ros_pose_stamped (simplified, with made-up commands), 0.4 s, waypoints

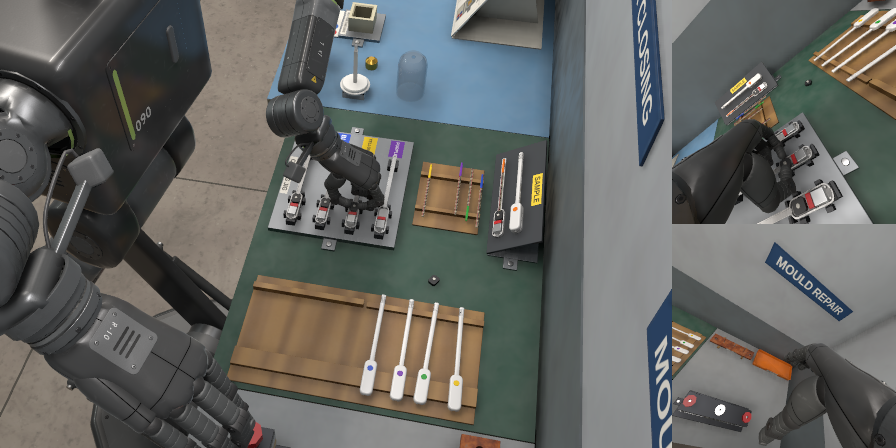R 310 -383 494, 0 0 -100, 100 0 0, 96, tips 15 -12 123, 21 106 124, 4 106 125, -13 107 122, -28 104 102. L 258 218 17, 0 -2 -100, -98 -19 0, 3, tips 18 -33 107, 19 -58 109, 7 -44 65, -10 -42 57, -22 -42 52. Base. Camera 532 -590 1102, -22 56 -80, 93 36 0
right_pose: {position: {x: 0.3103, y: -0.3828, z: 0.4942}, orientation: {x: -0.707, y: -0.707, z: -0.001, w: 0.001}}
right_gripper: {position: 0.0960}
right_thumb: {thumb_x: 0.0149, thumb_y: -0.0120, thumb_z: 0.1231}
right_index: {index_x: 0.0211, index_y: 0.1056, index_z: 0.1242}
right_middle: {middle_x: 0.0039, middle_y: 0.1063, middle_z: 0.1253}
right_ring: {ring_x: -0.0125, ring_y: 0.1067, ring_z: 0.1216}
right_little: {little_x: -0.0282, little_y: 0.1044, little_z: 0.1022}
left_pose: {position: {x: 0.2581, y: 0.2184, z: 0.0174}, orientation: {x: 0.771, y: -0.636, z: 0.009, w: 0.008}}
left_gripper: {position: 0.0031}
left_thumb: {thumb_x: 0.0179, thumb_y: -0.0330, thumb_z: 0.1069}
left_index: {index_x: 0.0187, index_y: -0.0577, index_z: 0.1088}
left_middle: {middle_x: 0.0067, middle_y: -0.0444, middle_z: 0.0645}
left_ring: {ring_x: -0.0101, ring_y: -0.0419, ring_z: 0.0574}
left_little: {little_x: -0.0218, little_y: -0.0415, little_z: 0.0519}
base: {forward: 0.0000, left: 0.0000, turn_left: 0.000}

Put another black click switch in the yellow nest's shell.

right_pose: {position: {x: 0.3105, y: -0.3830, z: 0.4941}, orientation: {x: -0.707, y: -0.707, z: 0.000, w: 0.000}}
left_pose: {position: {x: 0.2579, y: 0.2179, z: 0.0154}, orientation: {x: 0.771, y: -0.636, z: 0.009, w: 0.008}}
left_gripper: {position: 0.0071}
left_thumb: {thumb_x: 0.0179, thumb_y: -0.0298, thumb_z: 0.1068}
left_index: {index_x: 0.0185, index_y: -0.0608, index_z: 0.1088}
left_middle: {middle_x: 0.0067, middle_y: -0.0446, middle_z: 0.0652}
left_ring: {ring_x: -0.0096, ring_y: -0.0406, ring_z: 0.0586}
left_little: {little_x: -0.0212, little_y: -0.0407, little_z: 0.0524}
base: {forward: -0.0007, left: 0.0003, turn_left: 0.000}
